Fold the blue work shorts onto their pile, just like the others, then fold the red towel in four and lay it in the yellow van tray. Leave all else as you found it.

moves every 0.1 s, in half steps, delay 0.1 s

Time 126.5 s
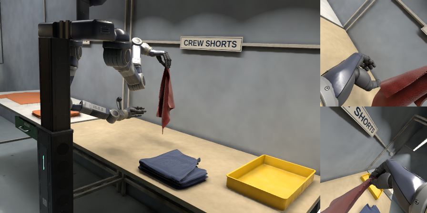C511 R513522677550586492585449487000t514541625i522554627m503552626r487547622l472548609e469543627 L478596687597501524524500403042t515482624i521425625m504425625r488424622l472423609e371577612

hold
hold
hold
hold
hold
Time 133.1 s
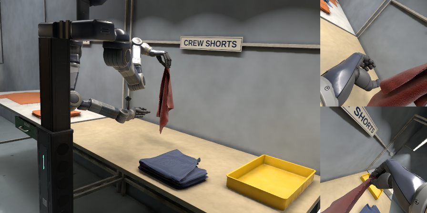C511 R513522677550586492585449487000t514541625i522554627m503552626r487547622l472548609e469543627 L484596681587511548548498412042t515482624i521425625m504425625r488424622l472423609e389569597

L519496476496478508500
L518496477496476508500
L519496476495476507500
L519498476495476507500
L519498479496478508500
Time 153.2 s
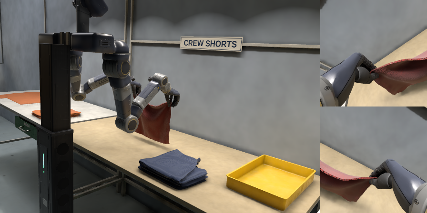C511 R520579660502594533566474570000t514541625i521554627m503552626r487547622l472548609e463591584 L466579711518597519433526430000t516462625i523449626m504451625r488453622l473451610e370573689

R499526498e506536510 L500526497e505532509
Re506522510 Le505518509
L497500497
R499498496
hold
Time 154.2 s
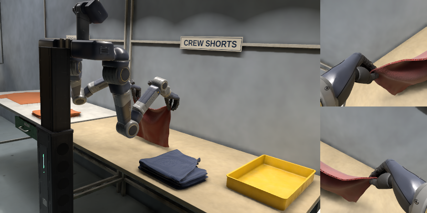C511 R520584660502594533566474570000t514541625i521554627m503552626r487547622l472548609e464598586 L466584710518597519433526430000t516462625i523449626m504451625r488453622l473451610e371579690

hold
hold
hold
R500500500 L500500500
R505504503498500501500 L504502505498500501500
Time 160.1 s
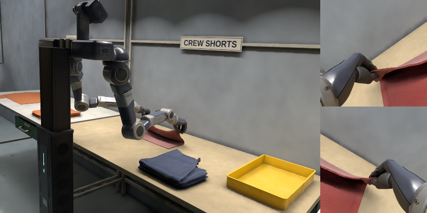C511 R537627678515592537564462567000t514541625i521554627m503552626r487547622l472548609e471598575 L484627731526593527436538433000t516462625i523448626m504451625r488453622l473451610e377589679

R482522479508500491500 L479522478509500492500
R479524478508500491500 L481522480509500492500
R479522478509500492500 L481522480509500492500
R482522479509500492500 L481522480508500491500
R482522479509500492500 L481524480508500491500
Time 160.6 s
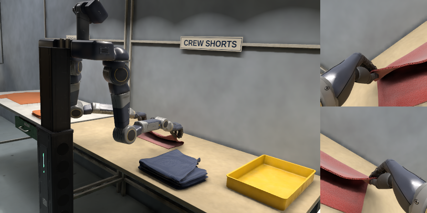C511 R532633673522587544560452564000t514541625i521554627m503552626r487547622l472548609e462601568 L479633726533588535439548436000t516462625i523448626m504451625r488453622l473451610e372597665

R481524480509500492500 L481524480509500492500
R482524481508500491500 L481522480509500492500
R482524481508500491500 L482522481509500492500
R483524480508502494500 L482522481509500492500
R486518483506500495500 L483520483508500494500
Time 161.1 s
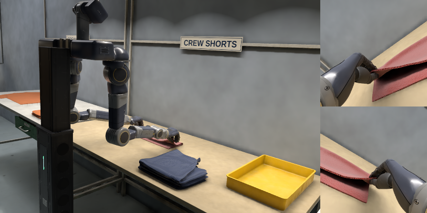C511 R528639668529581551556442559000t514541625i521554627m503552626r487547622l472548609e454602563 L474639722539582542444557440000t516462625i523448626m504451625r488453622l473451610e371601647

R487514487505498496500 L488514486505500496500
R494508492503498497500 L494506492503500497500
hold
hold
hold
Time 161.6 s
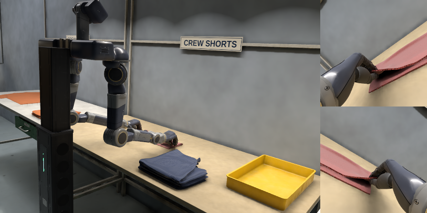C511 R526643665532578554554439557000t514541625i521554627m503552626r487547622l472548609e453602560 L472643719542579545446561443000t516462625i523448626m504451625r488453622l473451610e371602641

hold
hold
hold
L498496501
hold
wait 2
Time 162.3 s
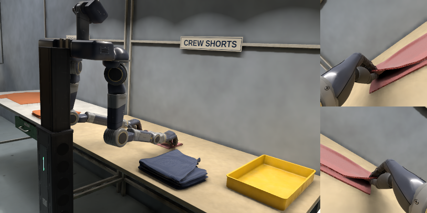C511 R526643666532578554554439557000t514541625i521554627m503552626r487547622l472548609e453602560 L472642719542579545446561443000t516462625i523448626m504451625r488453622l473451610e371602641

R496500495 L497500497
R495500494 L495500497
R494500492 L492500494
R492498491 L492498494
R492498494 L493498495
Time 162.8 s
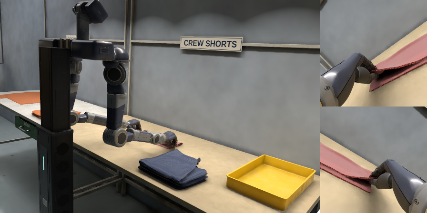C511 R525643665532578553554439557000t514541625i521554627m503552626r487547622l472548609e452602560 L471643718542579545446561443000t516462625i523448626m504451625r488453622l473451610e371602640

R493498495502500499500 L493500495
hold
hold
hold
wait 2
R499498496
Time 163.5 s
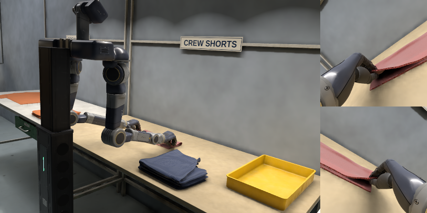C511 R524643664532578554554438557000t514541625i521554627m503552626r487547622l472548609e450602559 L470643718542579545446561443000t516462625i523448626m504451625r488453622l473451610e371602638

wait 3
Re495500504
Re494500505
Re492500506
Re492500506
Re491500508
Re489500509
Re489500509
Re488500510
Re488500510
Re486500512
Re486500512
Re486500512
Re485500513
Re485500513
Re483500514
Re483500514
Re482500515
Re482500515
Rm501489494l500501500e480500517
Rt504528486i498484493m501495496r500505500l499505501e480500517 L499496498t503471486i497515493m500502497r499495501l498495501
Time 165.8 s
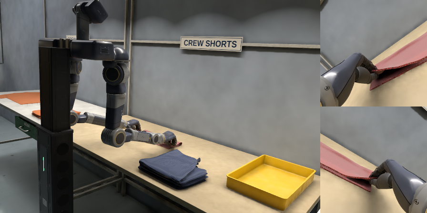C511 R524643664532578554554438557000t514541625i521554627m503552626r487547622l472548609e450602559 L470643718542579545446561443000t516462625i523448626m504451625r488453622l473451610e371602638

R499496498t502503496i499503499m501509499r499518502l498514501e480500517 L499494498t500495496i498497499m500488500r499482502l497484501
Rt501482500i500515499m501518500r500521501l498523500e480500517 Lt499514499i499483500m500479501r499480500l500478500
Rt502478500i500517500m501516500r500519499l501518500e483500514 Lt499519499i499481499m501484500r500481499l501482499
Rt501477500i500517498m501514500l502511499e483500514 Lt500521501i499481499m501485501r501489499
Rt500490500i500507499m500506500r500506499l502506499e483500514 Lt500510500i499492499m500493500r501494499l501494499
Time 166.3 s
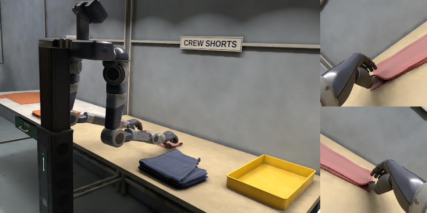C511 R524643664532578554554438557028t515526624i521569626m504569625r487569622l471571610e450602560 L470642718542579545446561443027t515474624i521432626m504432625r487431622l472429610e371602637

Rt500498500e483500514 Lt500502501i500498500
Re483500514 Lm499500500
Re483500514 Lm500501500
Re485500513 Lt500499500
R495498491e482502507 L492500494
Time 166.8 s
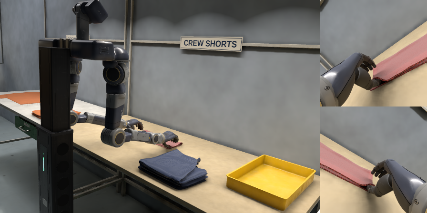C511 R524643664532578554554438557037t515521624i521573625m504573625r487573622l472575609e450602560 L470642718542579545446561443037t515479625i521427625m504428625r488427621l473425609e371602637

R490500485498498501500e482500497 L487502487498500501500e499502490
R482498476498498504500e488500479 L479500481497500503500e502502459
R476494468497498505500e495502460 L472494476497500503500e505502444
R475492466e505504446 L474492478497500503500e498504454
R481490461494500505500e515502440 L479492484e488504479
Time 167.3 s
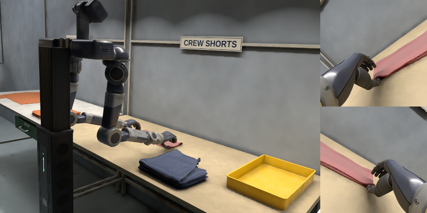C511 R521643662531578554555439557037t515521624i521573625m504573625r487573622l472575609e445601560 L465642714541580543445560441037t515479625i521427625m504428625r488427621l473425609e372601629

R485488460493500504500e521500435 L483492488497502503500e484504493
R492482460491500502500e530498433 L482492491495500504500e482504500
R500478463488502502500e546496433 L483490496494500508500e481504508
R507468471487502503500e558496441 L487486497491500511500
R510460481484500503500e562494453 L490482498489502512500
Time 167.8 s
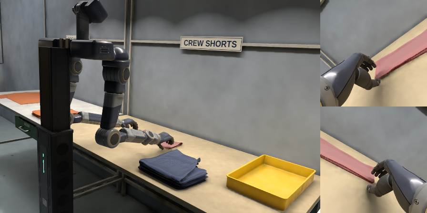C511 R516644657527582551558444559037t515521624i521573625m504573625r487573622l472575609e445601553 L461640712538582542444557440037t515479625i521427625m504428625r488427621l473425609e368601626

R509452492481500505500 L491478495486504512500
R503448497479500509500 L486472499486502512500
R496448501481500511500 L484464503487500513500
R493456501485500510500 L485460504487500513500
R497462500486502509500 L485462504488500510500
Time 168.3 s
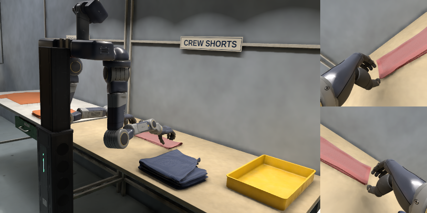C511 R517634654522590537563458566037t515521624i521573625m504573625r487573622l472575609e456600546 L457633712529591531438542434037t515479625i521427625m504428625r488427621l473425609e367601628

R497462500488502507500 L485462507489500509500
R497466500490500506500 L486464509492500509500
R497472500491500505500 L490472506494500508500
R497484500 L494484502495500504500
R499492498498500501500 L497494500
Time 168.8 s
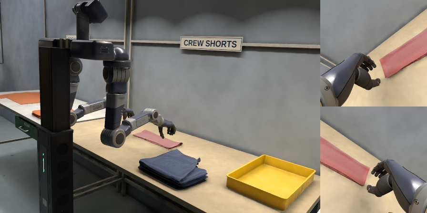C511 R516625654516595528565468569037t515521624i521573625m504573625r487573622l472575609e450602557 L454625713521595523434531431037t515479625i521427625m504428625r488427621l473425609e370602632

hold
hold
hold
R494502502497494500500t500491500i500508500m500508500r500509500l501507500 L494494499t500508500i500492500m500492500r500492500l500492500
R489502509496486498500t500485500i500515500m500515500r501514500l500515500 L489488499t500516500i500485500m500484500r500486500l500487500
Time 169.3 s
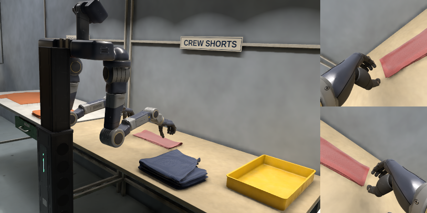C511 R516625654516595527565469570037t515521624i521573625m504573625r487574622l472575609e449602559 L454624713521595522434531431037t515479625i521427625m504428625r488427621l473425609e371602632

R487502516496478498500t500486500r500514500e461498553 L483482498498500501500r500486500
R485502520494474499500i500508500r500508500 L481478495497500503500
R481504524493470501500 L479474497
R482502523493468498500 L479476497498500501500
R482502523493468498500 L481476495497500503500
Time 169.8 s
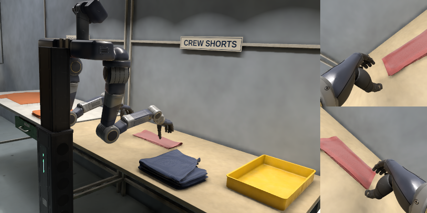C511 R512626659510596525547473584067t515506624i521588625m504588625r487589622l472590609e441601572 L449619713520596521434529431068t515495625i521412625m504412625r487412621l472412609e370602631

R482502523493468498500 L481474495
R484502524493470498500 L479474497498500501500
R482504523494470499500 L479476497497500503500
R481504524494468499500 L479476497
R482502523493468498500 L479476497498500501500
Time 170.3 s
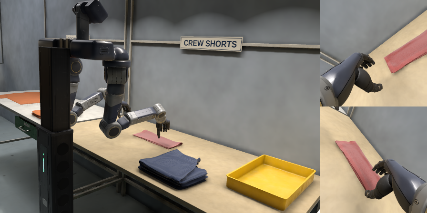C511 R508627666504598521520479596068t515505624i521588625m504588625r487589622l472590609e442598585 L444612712518596519434526430068t515495625i521412625m504412625r487412621l472412609e371602631

R482502523493470498500 L481476495497500503500
R482502523494470499500 L481474495
R482502523493470501500 L479474497498500501500
R482504523492470499500 L479476497497500503500
R482504523493470498500e517480543 L481474495
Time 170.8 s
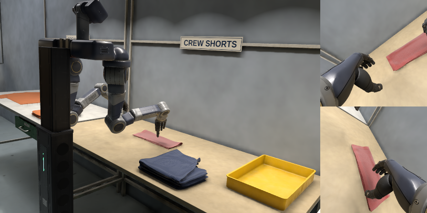C511 R503628673500599515490485598068t515505624i521588625m504588625r487589622l472590609e446595596 L438606712517597517433524430068t515495625i521412625m504412625r487412621l472412609e372602632

R482502523494470499500 L479474497500500503500
R481502524494470499500 L479476497500500503500
R481504524494470499500 L481476495497502503500
R482504523493468498500 L481474495
R482502523493468498500 L479474497498500501500
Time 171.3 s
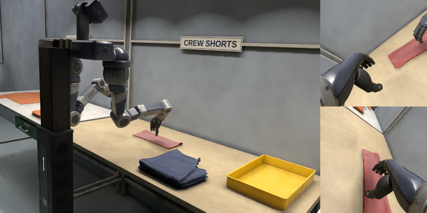C511 R498629680497600508462492592068t515505624i521588625m504588625r487589622l472590609e452589606 L433599711515598515432521430068t515495625i521412625m504412625r487412621l472412609e374602634

R482502523493470501500 L479476497497500503500
R482502523493470501500 L481476495
R481502524494470499500 L481476495498500501500
R482502523494472499500 L481476495497500503500
R486502517496476498500 L483480496
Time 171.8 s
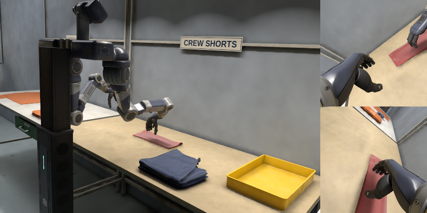C511 R493631686497600500437498577068t515505624i521588625m504588625r487589622l472590609e459582614 L427593710513598513432519429068t515495625i521412625m504412625r487412621l472412609e377602638

R489500512496482498500 L489486496
L495492497
L497496497
hold
hold
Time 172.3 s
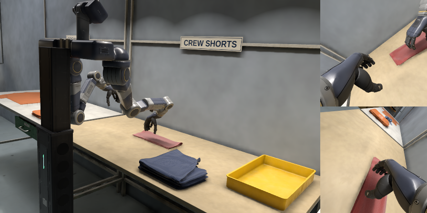C511 R491631689498600497429500570068t515505624i521588625m504588625r487589622l472590609e463578618 L425591710512598512432518429068t515495625i521412625m504412625r487412621l472412609e379602641

hold
hold
hold
L502500496
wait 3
B504500500
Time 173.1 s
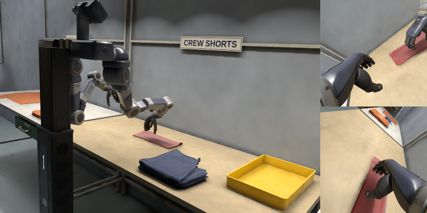C511 R491631689498600497429500570068t515505624i521588625m504588625r487589622l472590609e463578618 L426591710512598512432518429068t515495625i521412625m504412625r487412621l472412609e378602640

B514500501
B526500502
B535500502
B536500502
B530500501
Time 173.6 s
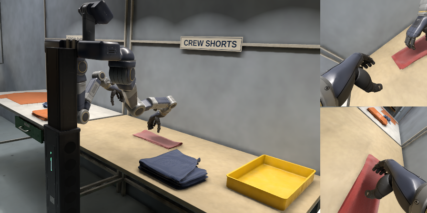C511 R499631697498600497429500570068t515505624i521588625m504588625r487589622l472590609e470578625 L433591719513598512432518429068t515495625i521412625m504412625r487412621l472412609e385602647

B516500501
hold
hold
hold
hold
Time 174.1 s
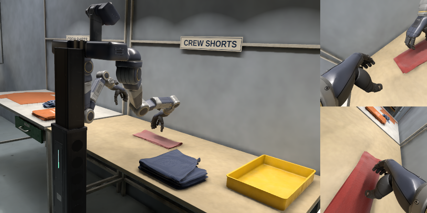C511 R502630701498600498428500570068t515505624i521588625m504588625r487589622l472590609e474579631 L436590722513598513432518429068t515495625i521412625m504412625r487412621l472412609e390602653

hold
L507502505
hold
hold
hold
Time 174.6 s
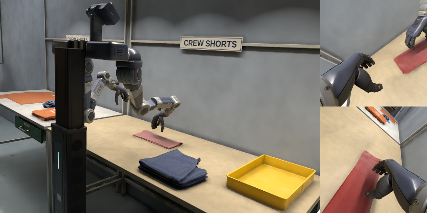C511 R503631702497600497429500570068t515505624i521588625m504588625r487589622l472590609e475578631 L437591723512598512432517429068t515495625i521412625m504412625r487412621l472412609e390602653

hold
R502508499
R503516497
R501526494
R499532493
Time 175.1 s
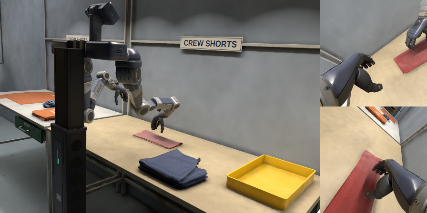C511 R503633702497600497429500570068t515505624i521588625m504588625r487589622l472590609e475578631 L437591723512598512432517429068t515495625i521412625m504412625r487412621l472412609e390602653

R499536493
R499536493
R499536496
R500534497
R500526497
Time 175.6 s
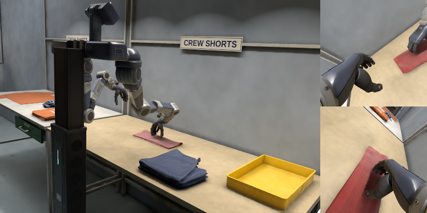C511 R503644701497600497429500570068t515505624i521588625m504588625r487589622l472590609e477579630 L437591723512598512432518429068t515495625i521412625m504412625r487412621l472412609e390602653

R499518496
R499510496
hold
hold
Rm501500500
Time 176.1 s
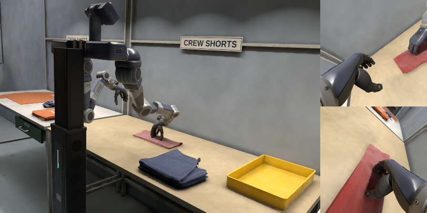C511 R503647701497600498429500570068t515505624i521588625m504588625r487589622l472590609e479579629 L437591723512598512432518429068t515495625i521412625m504412625r487412621l472412609e390602653

Rt500505500i500495500m500496500r500496500l500497500
Rt500506500m500495500r500495500l500496500
Ri500494500l500496500
Rt500506500i500494500m500495500r500495500l500495500
Rm500495500r500495500l500495500
Rt500505500i500495500r500495500l500495500
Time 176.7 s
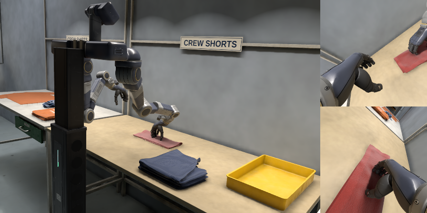C511 R503647701497600498429500570060t515508624i521583625m504584625r487584622l472584609e479579629 L437591723512598512432518429068t515495625i521412625m504412625r487412621l472412609e390602653

Rt500505500i500495500m500496500r500495500l500495500
Rt500505500i500495500m500496500r500495500l500495500
Rt500505500i500495500m500496501r500495500l500495500
Rt500505500i500495500m500496501r500495500l500495500
Rt500505500i500495500m500496500r500494500l500495500
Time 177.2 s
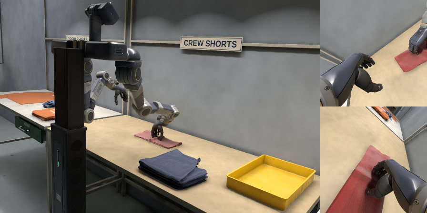C511 R503647701498600498429500570051t515512624i521578625m504578625r487576622l472576609e479579629 L437591723512598512432518429068t515495625i521412625m504412625r487412621l472412609e390602653

Rt500505500i500495500m500495500r500494500l500495500
Rt500505500i500495500m500495500r500494500l500495500
Rt500506500i500495500r500494500l500495500
Ri500495500m500496500r500494500l500495500
Rt500506500i500495500m500496500r500494499l500495500
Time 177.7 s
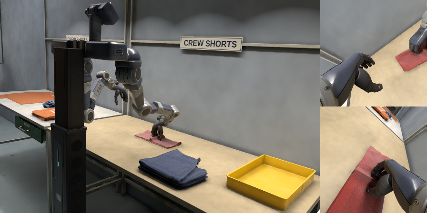C511 R503647701498600498429500570041t515516624i521572625m504571625r487568622l472568609e479579629 L437591723512598512432518429068t515495625i521412625m504412625r487412621l472412609e390602653

Rt500506500i500495500m500496501r500493499l500494500
R499504496500500500500t500506500i500494500m500496501r500494500l500494500
Rt500507500i500494500m500496501r500495500l501494500
Rt500507500i500494500m500495500r500495500l501494500
Rt500507500i500493500m500494500r500494500l500494500
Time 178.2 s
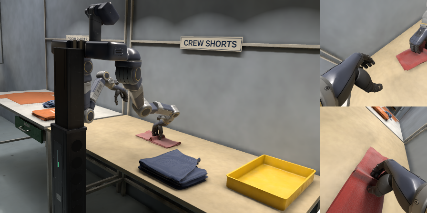C511 R503646701498600498429500570030t515520625i521566626m504565626r487560622l472560609e479579629 L437591723512598512432518429068t515495625i521412625m504412625r487412621l472412609e390602653

Rt500508500i500493500m500494500r500494500l500495500
Rt500509499i500493499m500495500r500494500l500495500
Rt500509499i500492499m500495500r500494499l500495500
Rt500509499i500493499m500495500r500494500
Rt500503499m500495500
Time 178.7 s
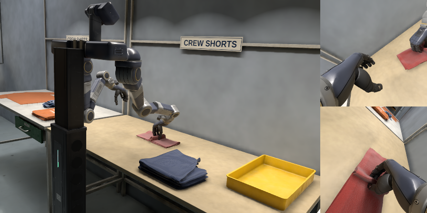C511 R503646701498600498429500570015t515527625i521557626m504557625r487552622l472551610e479579629 L437591723512598512432518429068t515495625i521412625m504412625r487412621l472412609e390602653

Rt500503499i500493499m500495500
Rm500495500
Ri500493499m500494500
Ri499499499m500494499
Rt501519496i499492497m500496498
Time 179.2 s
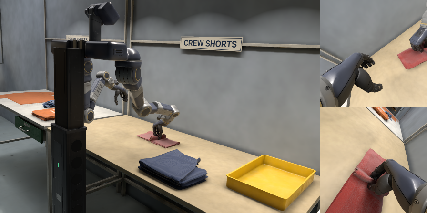C511 R503646701498600498429500570011t515526625i522552626m504551626r487547622l472549609e479579629 L437591723512598512432518429068t515495625i521412625m504412625r487412621l472412609e390602653

Rt503533489i498485493m501493495
Rt505542482i498478490m501491494
Rt505540482
Rm501489494
Rt505539482i498478489m502488494
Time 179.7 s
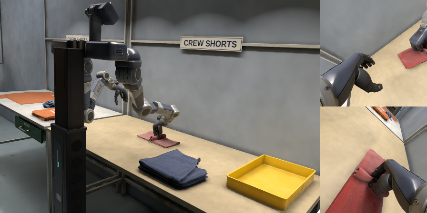C511 R503646701497600498428500570005t514531625i521551626m503551625r487548622l472549609e479579629 L437591723512598512432518429068t515495625i521412625m504412625r487412621l472412609e390602653

hold
Ri498477489
hold
hold
hold
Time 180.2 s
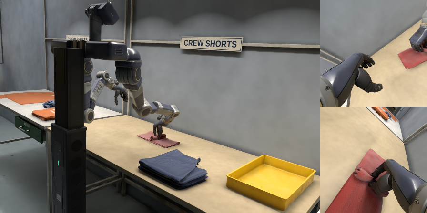C511 R503646701498600498429500570004t516532625i521550626m508551626r487548622l472549609e479579629 L437591723512598512432518429068t515495625i521412625m504412625r487412621l472412609e390602653

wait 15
R498500494
R499494493
R502482493
R501472494
R501466494
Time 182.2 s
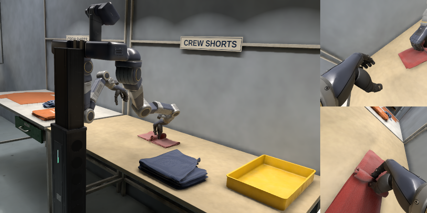C511 R504644701498600498429500570004t516532625i521550626m508551626r487548622l472549609e478579629 L437591723512598512432517429068t515495625i521412625m504412625r487412621l472412609e390602653

R499466496
R500466497
R500468497
R500468497
R500466497
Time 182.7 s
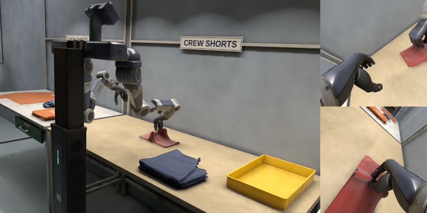C511 R504635700498600498429500570004t516532625i521550626m508551626r487548622l472549609e476580629 L437591723512598512432517429068t515495625i521412625m504412625r487412621l472412609e390602653

R500466497
R500468497
R499468496
R500468497
R499474498e496490511
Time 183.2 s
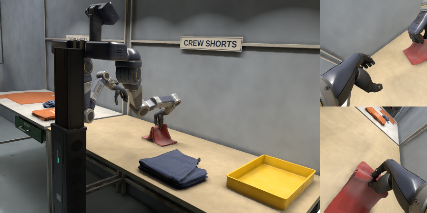C511 R504626700498600498429500570004t516532625i521550626m508551626r487548622l472549609e475579630 L437591723512598512432517429068t515495625i521412625m504412625r487412621l472412609e390602653

R499480498
hold
R500496497
hold
hold
hold
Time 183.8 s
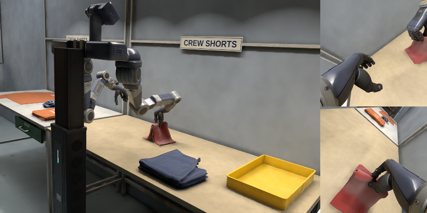C511 R504623700498600498429500570004t516532625i521550626m508551626r487548622l472549609e474578631 L437591723512598512432517429068t515495625i521412625m504412625r487412621l472412609e390602653

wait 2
R500488497
R500474497
R499458496
R499450496
R500446497500502500500
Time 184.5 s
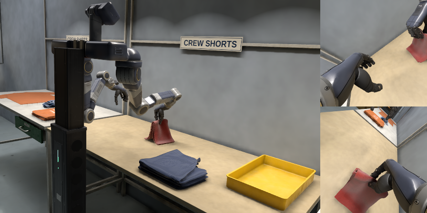C511 R504617700498600498429500570004t516532625i521550626m508551626r487548622l472549609e474577632 L437591723512598512432517429068t515495625i521412625m504412625r487412621l472412609e390602653

R502446496500506500500
R508450494502514499500
R512452493503522500500
R515456490503524500500
R519458489502526499500
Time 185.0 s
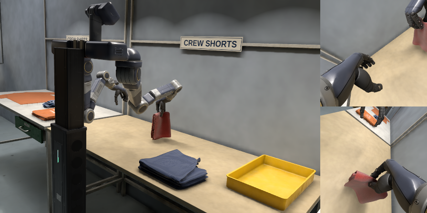C511 R506603699498600499438499578004t515532625i521550626m508551626r487548622l472549609e473576634 L437591723512598512432517429068t515495625i521412625m504412625r487412621l472412609e390602653

R522466489502526499500
R519474489503526500500e490498503
R519482489503526500500
R521482488502526499500
R525482487502526499500
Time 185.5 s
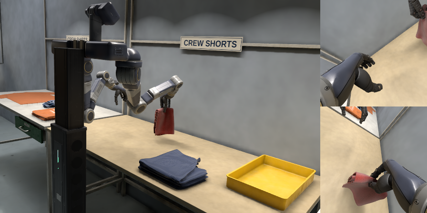C511 R512596697498600502459497591004t514532625i521550625m509551626r487548623l472549609e470576634 L437591723512598512432517429068t515495625i521412625m504412625r487412621l472412609e390602653

R528482484503526500500
R533482483504526499500
R536482483503526497500
R536482483502526499500m496487494
R536482481502526499500
